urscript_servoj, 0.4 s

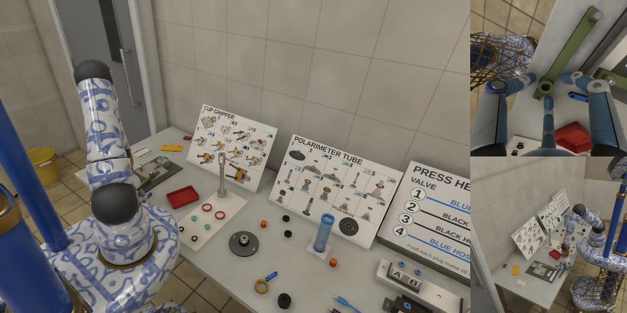R joints -58 40 -2 128 4 12 56, 250 290 818, 0 -1 -100, 100 -5 0, 47, tips 0 -32 147, 27 16 146, -27 16 147. Torso joints 585. Base. Camera -164 -531 1631, 66 49 -57, 61 -79 2
servoj([-1.0191, 0.7032, -0.0279, 2.2286, 0.0688, 0.2176, 0.9766])
rq_move(171)
set_thumb([0.000, -0.032, 0.147])
set_index([0.027, 0.016, 0.146])
set_middle([-0.027, 0.016, 0.147])
set_torso([0.585])
set_base([0.000, 0.000, 0.0000])

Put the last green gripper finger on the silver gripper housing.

servoj([-1.0189, 0.7085, -0.0269, 2.2295, 0.0694, 0.2109, 0.9765])
rq_move(200)
set_thumb([0.000, -0.021, 0.147])
set_index([0.019, 0.011, 0.146])
set_middle([-0.019, 0.011, 0.147])
set_base([0.000, 0.000, 0.0001])
